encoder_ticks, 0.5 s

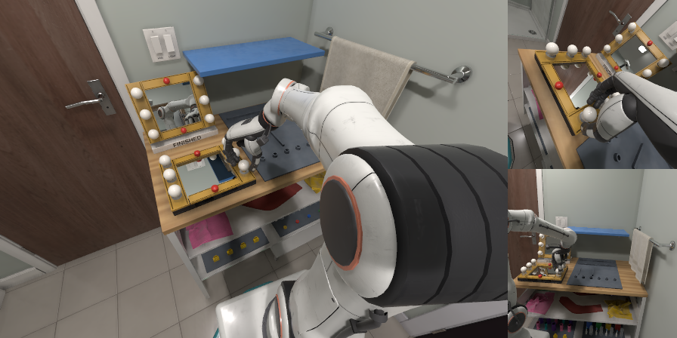R joints 17 -7 118 21 63 -94, 524 -13 90, 0 -1 -100, 76 65 -1, 48, tips 22 31 176, 33 101 178, 9 101 178, -14 58 94, -30 56 85. Torso joints 335. Base. Head -20 45. Camera 17 129 584, 67 -24 -71, -34 -94 0
2240,1967,3390,2291,2766,979,48,22,31,176,33,101,178,9,101,178,-14,58,94,-30,56,85,335,0,0,2048,1825,2559

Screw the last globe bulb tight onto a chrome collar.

2244,2162,3174,2103,3191,414,36,22,38,176,33,93,178,9,94,178,-14,56,94,-30,56,85,335,0,0,2048,1826,2559
